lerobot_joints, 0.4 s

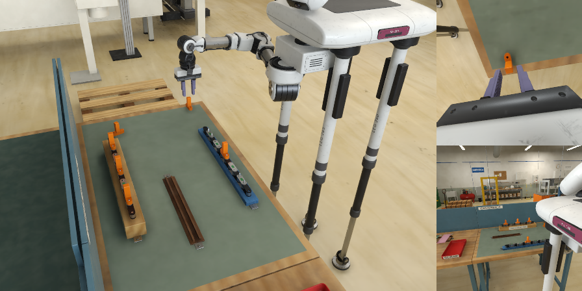R joints 107 97 -79 114 -79 96 -83, 530 -329 943, 0 0 -100, 100 3 0, 32. Torso joints 587. Base. Camera 997 1178 1738, -31 -76 -57, -93 37 1
{"j1.pos": 106.6, "j2.pos": 97.1, "j3.pos": -79.4, "j4.pos": 114.3, "j5.pos": -78.9, "j6.pos": 96.4, "j7.pos": -82.7, "grip.pos": 29, "t1.pos": 586.6, "forward.pos": 0.0, "left.pos": 0.0, "turn_left.pos": 0.0}

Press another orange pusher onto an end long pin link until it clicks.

{"j1.pos": 106.5, "j2.pos": 97.0, "j3.pos": -79.7, "j4.pos": 113.4, "j5.pos": -79.5, "j6.pos": 96.4, "j7.pos": -83.7, "grip.pos": 29, "t1.pos": 586.6, "forward.pos": 0.0, "left.pos": -0.2, "turn_left.pos": 0.0}
